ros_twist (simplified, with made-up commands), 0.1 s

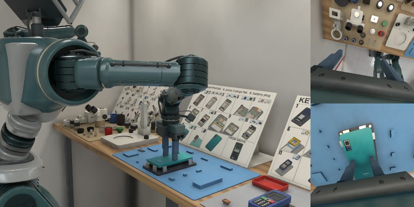R 413 -196 43, 1 0 -100, -2 -100 0, 42. L 363 431 295, 0 0 -100, 0 -100 0, 110. Base. Camera -278 -1026 415, 59 79 -17, 80 -60 1

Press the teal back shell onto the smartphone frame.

right_twist: {linear: {x: -0.001, y: -0.001, z: 0.099}, angular: {x: 0.00, y: 0.00, z: 0.00}}
right_gripper: {position: 0.042}
left_twist: {linear: {x: 0.000, y: 0.000, z: 0.000}, angular: {x: 0.00, y: 0.00, z: 0.00}}
left_gripper: {position: 0.110}
cmd_vel: {linear: {x: 0.000, y: 0.000}, angular: {z: 0.00}}
